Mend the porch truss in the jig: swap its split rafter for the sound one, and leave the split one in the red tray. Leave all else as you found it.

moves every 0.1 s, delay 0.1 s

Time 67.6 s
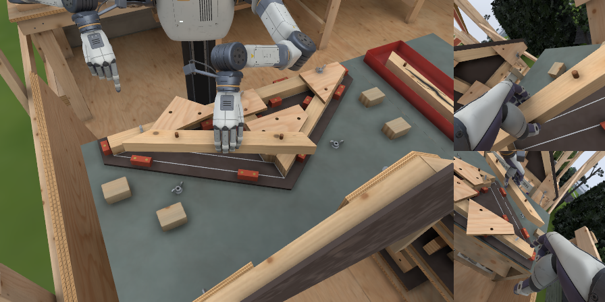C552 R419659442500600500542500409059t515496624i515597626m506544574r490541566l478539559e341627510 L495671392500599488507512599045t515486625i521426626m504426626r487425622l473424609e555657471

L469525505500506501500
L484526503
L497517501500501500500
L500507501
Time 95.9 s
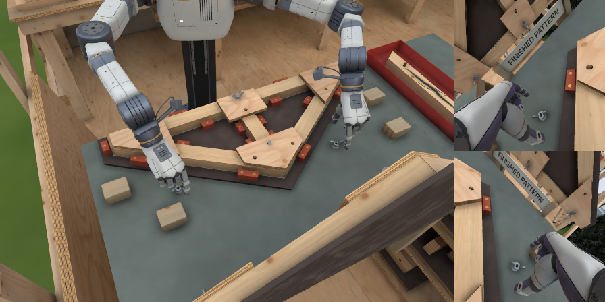C552 R468688371500600500565500424059t515496624i515598625m506544574r490540566l479539559e409640458 L592688414500600500483500598059t515504624i515403625m506456574r490459566l479461559e607653517

R500503500500499500500t500506500i500494500 L500502500500502500500t500494500i500506500
R500505500500497500500t500512500i500488500 L501504500500504500500t500488500i500512500
R501507500500494500500t500511500i500488500 L501506500500506500500t500488500i500511500
R501509501500492500500t500511500i500488500 L501508500500507500500t500488500i500511500
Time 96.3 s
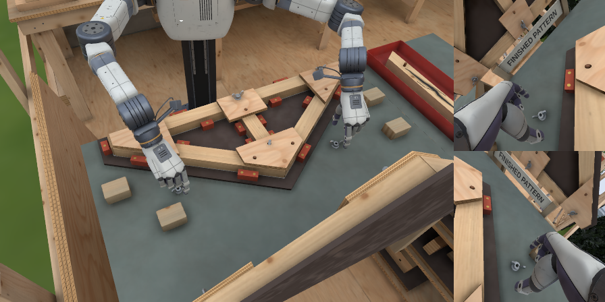C552 R468689371500600500567500426047t515505625i515589625m506544574r490540566l479539559e409641457 L592690414500600500486500599047t515496624i515412626m506456574r490459566l479461559e608653518

R500512501500492500500t500511500i500488500 L501511500500508500500t500489500i500511500
R500512501500493500500t500510500i500488500 L500512500500507500500t500489500i500511500
R500512500500495500500t500509500i500495500 L500512500500505500500t500491500i500505500
R500511500t500503500i500498500 L500511500t500497500i500506500
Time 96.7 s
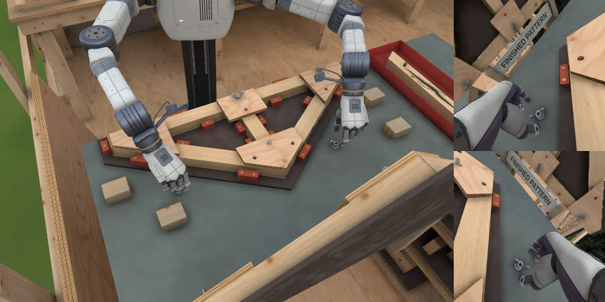C552 R469695371500600500575500434026t515518625i515574625m506544574r490540566l479539559e411645457 L592695414500600500497500600025t515481624i515425626m506457574r490459566l479461559e608655518

R500509500500499500500t501506499i501490499m500500499r500500499 L500509500t501495499i501510498m500500499
R500509500t500503500i500497500m500500501r501500500 L500508500t500498500i500503500m501500500
R500509500t501509498i501491498m500500499r500500499 L500509500t501490498i501509498m500500499r500500499l500500499
R500508500t500501500i500502500m500500501r500500501 L500509500t499500501i499497501m500500501r500500501l500500501
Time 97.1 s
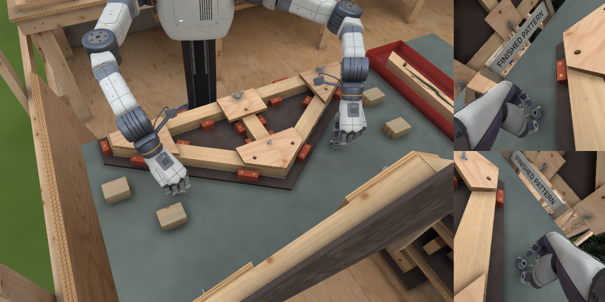C552 R468699371500600500576500435017t515524624i515568625m506543574r490540566l479539559e411647457 L592698414500600500498500600017t515476624i516432625m507457574r490459565l479461559e608656519

R500506500t500499500 L500507500l500500501
R500505500 L500505500t499504501
R500503500 Lt500501500
Ll500500499
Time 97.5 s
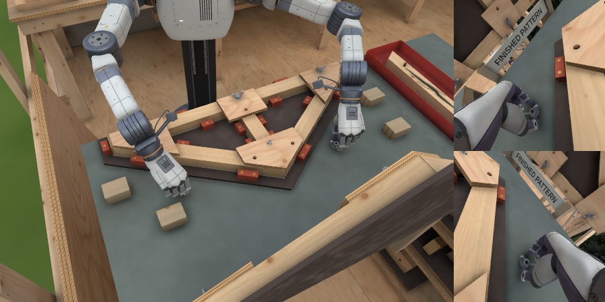C552 R469701371500600500576500435018t515523624i515570625m506543575r490540566l479539559e411649457 L592701414500600500498500600019t515477625i515429626m506457575r490459566l479461560e608657519

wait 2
Rt500504500i500496500 Lt500494500i500506500
R500501500 L500501500
Rt500504500 Li500507500
Rt500503500i500496500 Lt500495500i500507500
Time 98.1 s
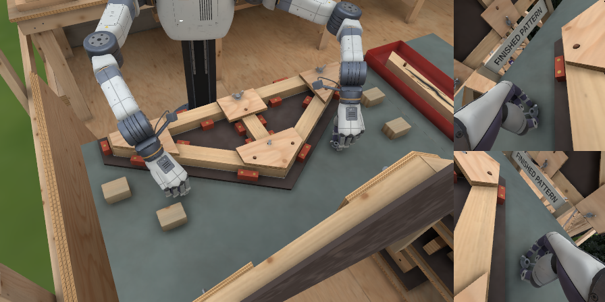C552 R469701371500600500576500434013t515527624i516567625m506543575r490540566l479539559e411649457 L592701414500600500498500600011t515472625i515435626m506457575r490459566l478461559e608657519

Rt500503500 Lt500496500i501507500
Rt500503500i500496500 Lt500496500i501507500
Rt500503500i500496500 Li500503500
Rt500503500i500496500 Lt500495499i501506498m500500499r500500499
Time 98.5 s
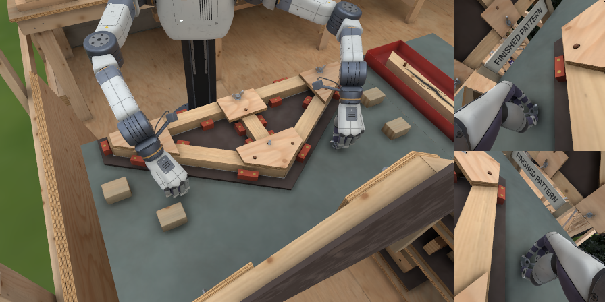C552 R469701371500600500576500434009t515530624i516563625m506543575r490540566l479539559e411649457 L592701414500600500498500600006t515469625i516440627m506457575r490459566l478461559e608657519

Rt499503500i500495500 Lt501491497i502510496m500500497r500500497l501500498
Rt499498500i500495500 Lt501487496i502513495
Rt500501500i500497499 Li502512496m500500497r500500497l501499497
Rt501507498i501494497m500500498r500500498l500501499 Lt501487496m500500497r500500497
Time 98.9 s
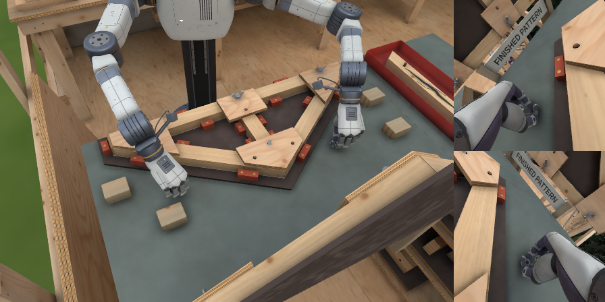C552 R469701371500600500576500435007t515530624i515560626m506543575r490540566l479539559e411649457 L592701414500600500498500600004t515468624i516442625m506456572r490459564l479461558e608657519

Rt502513497i502492497m500500497r500500497l501500497 Lm500500497r500500497l501500498
Ri502491497m500500497l501501497 Lm500500497r500500497l500500498
R500494500t501509498i501493498m500500497r500500497 L500494500
R500482500t500504499i500495499m500500497r500500497l501500498 L500482500t501489497m500500497r500499497l500500498
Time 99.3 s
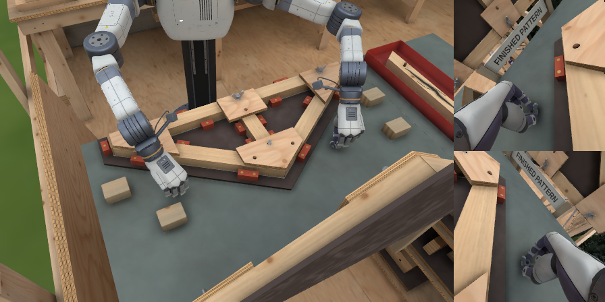C552 R468701371500600500576500434004t515533624i516560625m506544572r490540563l479539557e411648457 L592701414500600500498500600004t515467624i516441626m506456568r490460560l479460555e608657519

R500468500i500496499m500500497l500500498 L500468500
R500458500t500503499m500500497r500500497 L500458500i502513496m500500497r500499497l500499498
R497456506m500500497r500501498l500501499e490473503 L493457499
R490459516500502500500t501504499l500501499e471473505 L480461497500499500500m500499497r500499498l500499498e496487489
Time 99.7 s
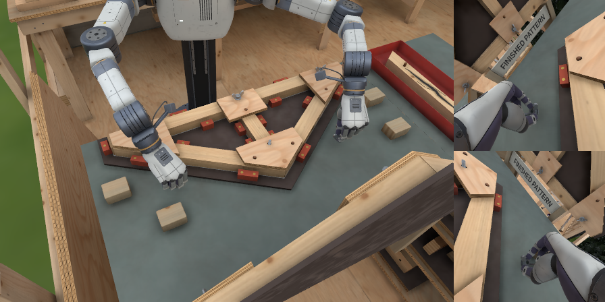C552 R468687371500600500576500434005t515532624i516560625m506544568r490540560l479540554e410640457 L592687414500600500498500600004t516467624i516441626m507456565r490459557l478460552e607653517

R480471528500503500500e450479511 L464472494500498500500
R472485538500504499500t501506499r500501499 L452484492500496500500
R468497545501504499500t501507498i501494498m500500499l500500499 L445497491500495500500
R468500548501505500500t500508498i501493498m500501498r500501498l500501499 L443500490500495500500
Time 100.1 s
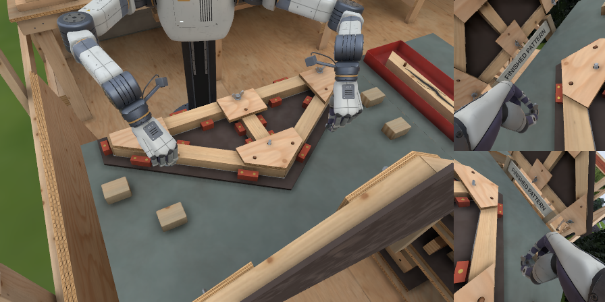C552 R460677384500600500572500431005t516532624i516560625m507544566r490541559l479541554e386634464 L576677411500600500494500600004t516468624i516442626m507455563r490458556l478459551e603651509

R469500548501504500500t500509497i501492497l500501498e447492529 L444501490500496500500
R469500549501504500500t500509497i501491497m500501498r499501498 L444500491500496500500
R468500548501504500500t501510497i502490497m500500498 L443500491500496500500
R469501547501504500500 L444500490500496500500e472498469
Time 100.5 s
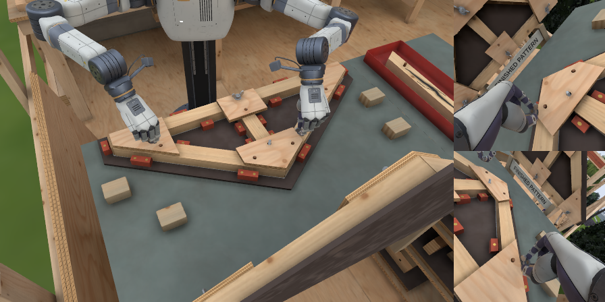C552 R447677404500600500568500427005t516533624i516560625m507545564r490542557l478541552e365632477 L553678407500600500487500599004t516468624i516442626m507455563r490458556l478459551e594651496

R475504538501504500500r500501499l500500499 L454503492500496500500e475497474
R485509523 L471508495
R493511510 L487510498
R499506503t500508498i500492497 L497506498
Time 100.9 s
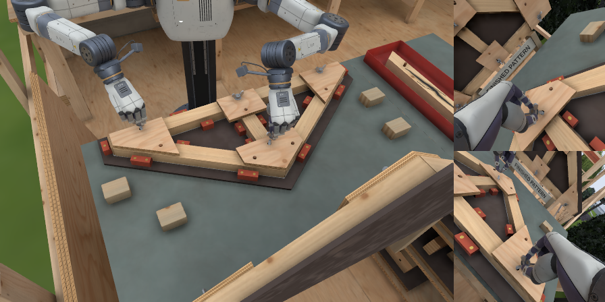C552 R437679417500600500564500424004t516533624i517560625m507545563r490543556l478542551e355633486 L536679404500600500483500599004t516468624i516442626m507455563r490458556l478459551e587651489

Rt501504499i500495499
Rt501503499i500497499m500500502r500499501l501500501
Rr500499502l501499502
R500501500t500504499m500499503 L501501500
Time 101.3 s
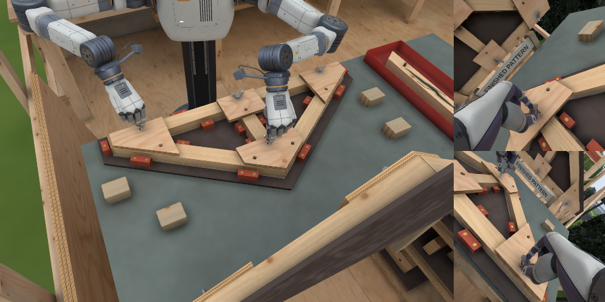C552 R437680418500600501565500424005t516532624i516560625m507545564r490543557l478541551e355634486 L536680404500600500483500599004t516468624i516442626m507455563r490458556l478459551e587651488

R501503500i500495499r500499502l500499502 L501504499
R501505500 L501506499
R500506500 L500506500
R500506500 L500505500
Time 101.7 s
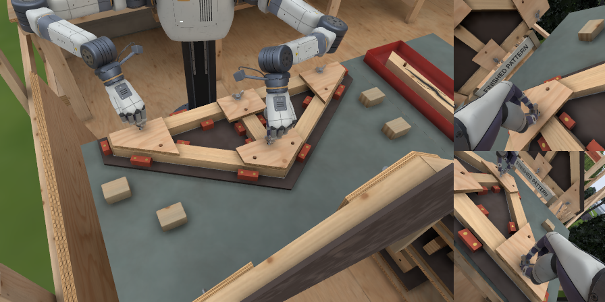C552 R437682418500600501565501424005t516532624i515560626m507544566r490542559l478540553e355634485 L536682403500600500483500599004t516468624i516442626m507455563r490458556l478459551e587652489

R500506500 L500505500
R500505501 L500504500
L500503500
hold
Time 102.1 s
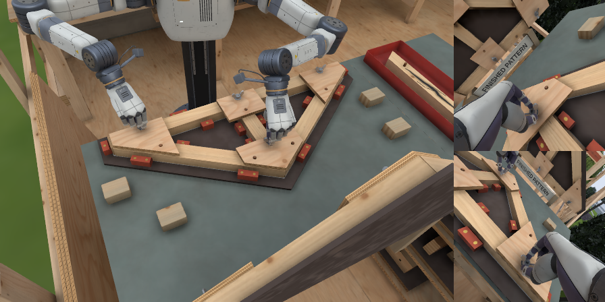C552 R437684418500600501565501424005t516532624i515560626m507544566r490542559l478540553e355635485 L536684403500600500483500599005t516468624i516442626m507455563r490458556l478459551e587653489

hold
R500500500
R500501500 L500501500
R500503500 L500503500
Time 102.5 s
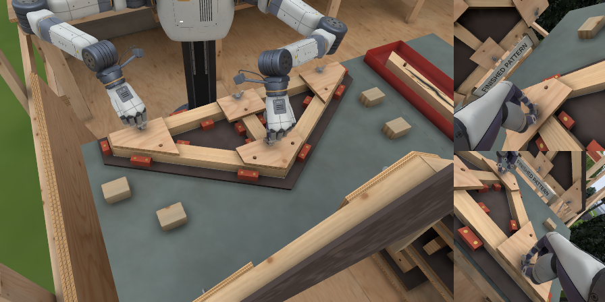C552 R437684418500600501565501424005t516532624i515560626m507544566r490542559l478540553e355635485 L536684403500600500483500599005t516468624i516442626m507455563r490458556l478459551e587653489

R500504500 L500504500
R500503500
Rt499504499i501494498
hold
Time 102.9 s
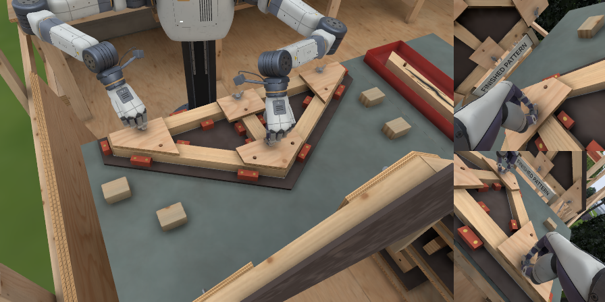C552 R437685418500600501565500424005t516532624i516561626m507544566r490542559l478540554e355635485 L536685403500600500483500599006t516469624i516442626m507455563r490458556l478459551e587654489

Rt499505499i501493498
Rt500502499i501497499 Lt501494498i501506498
Rt501500500i500500501 Lt500501500i500501500
Rt501498500i500502500 Lt500502500i500498500
Rt500496500i499504500 Lt500504500i500496500
Rt499489500i499512499m500500502r500500502l500500501 Lt499510500i499488500m500500502r500501502l500501501
Rt499484500i499521499m500499503r500499504l501499503 Lt500517500i499476499m500503504r500503503l500502505
Ri500516499m500498504r500499505l501498503 Lt500513500i499481499m500500505r500501506
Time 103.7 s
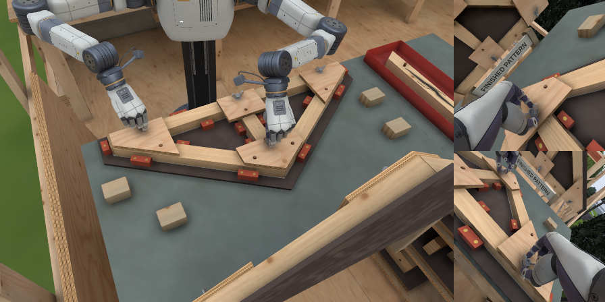C552 R437685418500600501565501424026t515519624i515577625m507543569r490541562l478539556e355635485 L536685403500600500483500599027t515482625i515424626m507457566r490460559l478461554e587654489

Ri500507500m500500505r500499504l501499503 Lt500507500i500491499m500500506r500501504
Rm500501505r500500502 Lm500500506r500500503l501500502
Ri500498500r500500502l500500502 Li500502501m500500505r500500502l501500502
R499499501i500499500 L500499502m500500504r500500502
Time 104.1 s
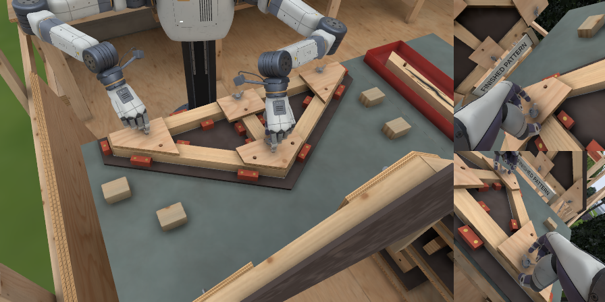C552 R437685418500600501565501424032t515515624i515580625m507543574r490540565l479539558e355635485 L536685403500600500483500599033t515486625i516420625m507457572r490460563l479461557e587654489

R497497504 L499497506r500500502l500500502
R495495505l500501501 L498495508r500500502l500500502
R494494506e495494507 L498494509
R493496503e495497506 L496496507r500500502
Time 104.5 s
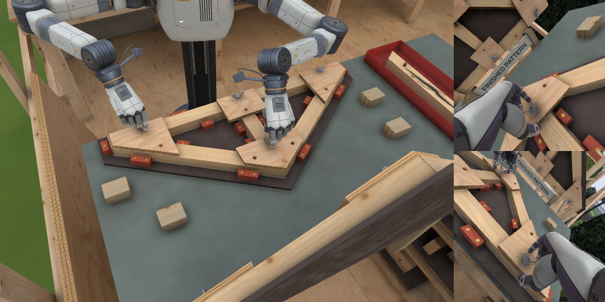C552 R435684420500600501565501424032t515515624i515580625m507544574r490540566l478539559e354635487 L536684406500600500483500599033t515486625i515421626m507456574r490460565l479461559e588653490

R491498498e496498505 L491498504
R489500496e496500505 L487500503
R486501498e494503507 L487501505
R486500503e492502510 L490500509
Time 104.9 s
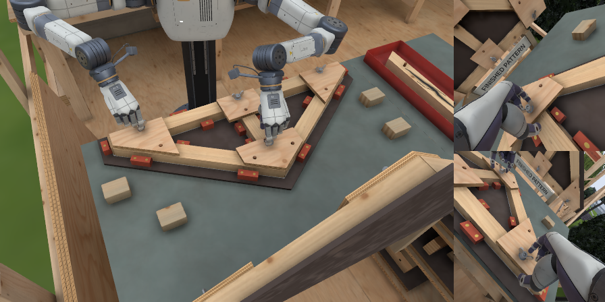C552 R430683419500600501565501424032t515515624i515580625m507544574r490540566l478539560e352635490 L531683409500600500483500599033t515486625i515420626m507456574r491460566l479461559e587653489

R487500508e491501512 L493500513
R490499512e491503512 L496500515i500502499
R493500515e491504512 L501500516i500504499
R498500516i500496500e493501510 L506500515i500505499
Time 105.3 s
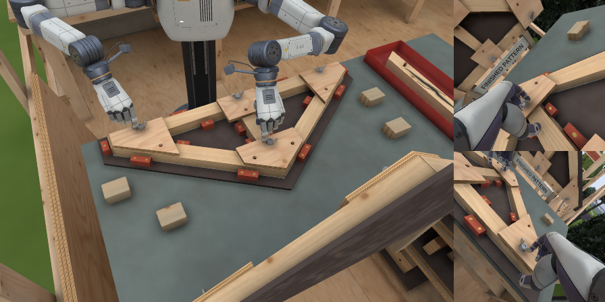C552 R427683424500600500565500424034t515515624i514583625m507544574r490540566l478539560e348636495 L530683414500600500483500599034t515486625i515418625m507456574r491460566l479461559e589653491

R504500517i501495500 L511500513
R510500514i501494500 L516499508i500505500
R514500511500500500500 L518500502i500505500
R517500506i501496500 L517500497
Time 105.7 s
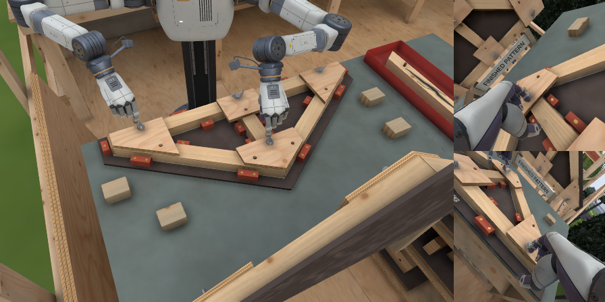C552 R429683429500600500564500423031t515515624i514578625m507544574r490540566l478539560e347635496 L535683417500600500483500599032t515486625i516423625m507456574r491460566l479461559e593654495

R518500500i502498500 L515501492
R517500494 L512501487i499499500
R514501489i501502501 L508501483i499497500
R509501485i500504501 L502501482500499500500i499495500
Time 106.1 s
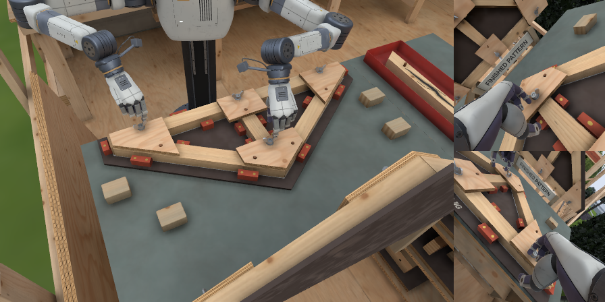C552 R436683427500600500564500424029t515515624i516574625m507544574r490540566l478539560e351635491 L540683413500600500483500599030t515486625i516426625m507456574r491460566l479461559e593654495

R504501483i500505501 L496501483i499494500
R499501483i500505500 L490501486i499493500
R493501484i499505500 L486501489e489497489
R488500488i499505499 L484500495i500496501e490496490
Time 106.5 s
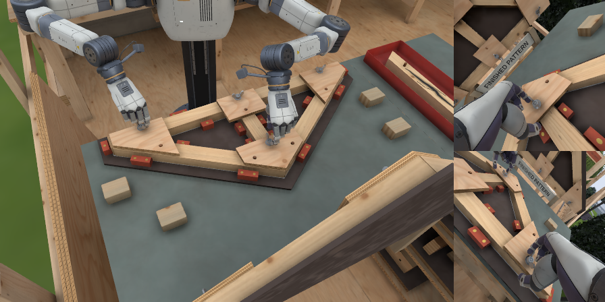C552 R436683420500600501565501424031t515515624i516578626m507544574r490540566l478539560e353635488 L536683407500600500482500598033t515486625i514420625m507456574r491460566l479461559e589653491

R485500492 L483500500
R484500497i498503500 L484500506
R483500501i498501500 L486500510
R485500507 L490500514i502502500
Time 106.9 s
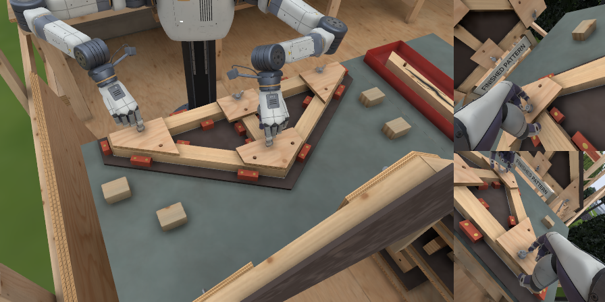C552 R430683419500600500565500424034t515515624i515584625m507544574r490540566l478539560e351636490 L531683409500600500482500598035t515486625i513416626m507456574r491460566l479461559e587653489

R488500513i499497500 L495500516
R493500516i499496500 L501500516i502505500
R498500517i500494500 L507500516i501506500
R504500516i501493500e496496507 L511500513i500507499
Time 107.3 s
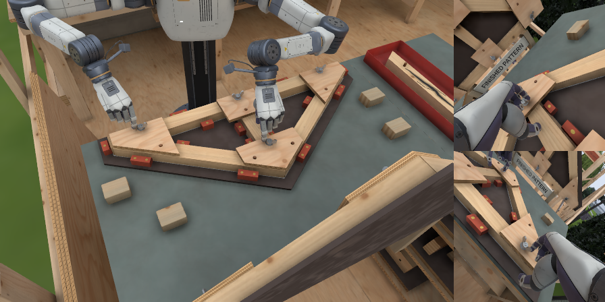C552 R427683425500600500564500423034t515515624i513584625m507544574r490540566l478539560e347637495 L531684416500600499483500598035t515486625i516417626m507456574r491460566l479461559e590654491

R508500514i501493500 L515500508i500508499
R513500511i502493500 L517500503
R517500507 L518500498i499505500
R518500502 L516500493i499502500e504495504
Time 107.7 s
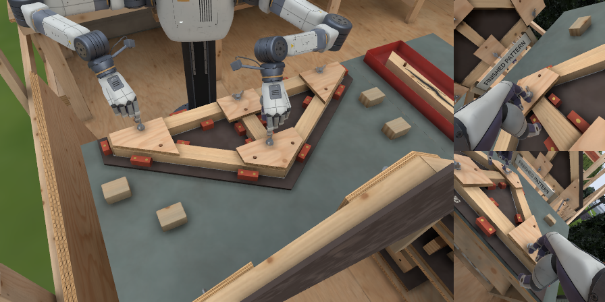C552 R431683429500600500564500423030t515515624i514576625m507544574r490540566l478539560e348635495 L536683417500600500483500599031t515486625i516425625m507456574r491460566l479461559e593654495

R518500496 L513501487
R515501490i501502500 L509501484i499497500
R510501485i501504500 L503501482i498495500
R504501483i500505500 L497501483i498493501
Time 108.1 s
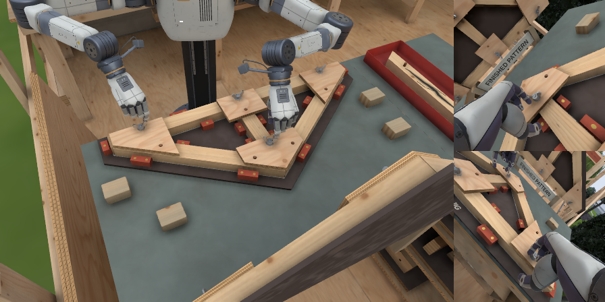C552 R437683426500600500564500424029t515515624i516574625m507544574r490540566l478539560e352634490 L540683412500600500483500598029t515486625i515427625m507456574r491460566l479461559e593653494

R500501483i500506500 L492501485i499492501
R495501485i499506500 L488501490i499493501
R491500489i499505500 L487500494i500495500
R491500493i499505500 L489500498
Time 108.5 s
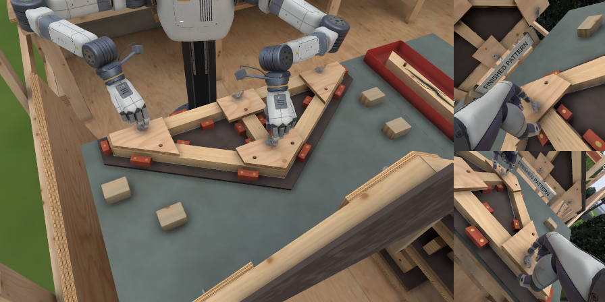C552 R435683420500600501565500424032t515515624i516579625m507544574r490540566l478539560e353635488 L535684407500600500482500598033t515486625i513419626m507456574r491460566l479461559e589653490

R493500496 L492500500
R496501498i499502500 L495500501
Li502501500
Ri498500501 Li502502500
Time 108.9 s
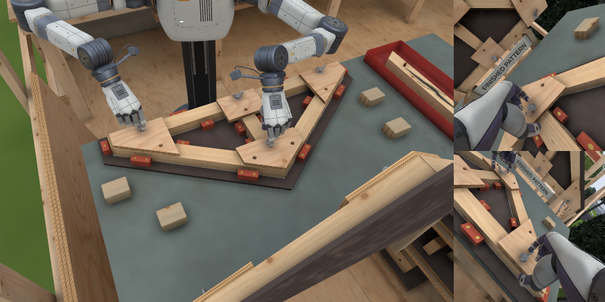C552 R434684419500600500565500424033t515515624i516582625m507544574r490540566l478539560e353635488 L534684407500600500482500598034t515486625i514418625m507456574r491460566l479461559e587653489

R499500500i498499501 Li502503500
hold
Ri499497500 Li501503500
hold
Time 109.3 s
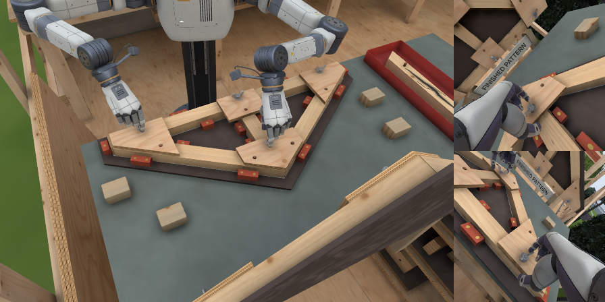C552 R434684419500600500565500424033t515515624i514582626m507544574r490540566l478539560e353635488 L534684407500600500482500598034t515486625i515419625m507456574r490460566l479461559e587653489

Ri500497499 Li501503500
R496500500i500497499 L497500501i501504500
R491500499i500497499 L492500503
R486500501i501496500 L488500507
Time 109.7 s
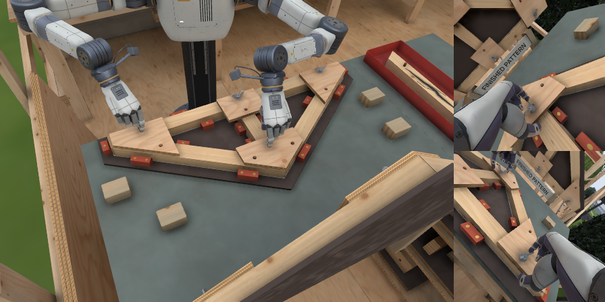C552 R432684419500600501565501424032t515515624i514580625m507544574r490540566l478539560e352635489 L532684408500600500482500598033t515486625i515420626m507456574r491460566l479461559e587653489

R485500504 L488500511i501504499
R487500508 L492500514
R490500512i500496500 L497500516
R495500515 L503499515
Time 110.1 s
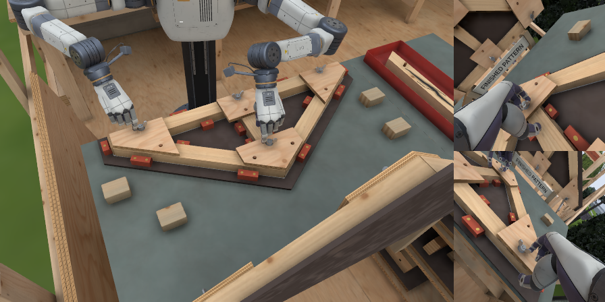C552 R427684422500600500564500424033t515515624i515581625m507544574r490540566l478539560e349636494 L529684412500600499483501598033t515486625i516420625m507456574r491460566l479461559e588654490

R500500516 L508499514i500504500
R505500516i500495500 L511500511
R509499514 L515500507
R513499510e502496497 L516500502i499503500
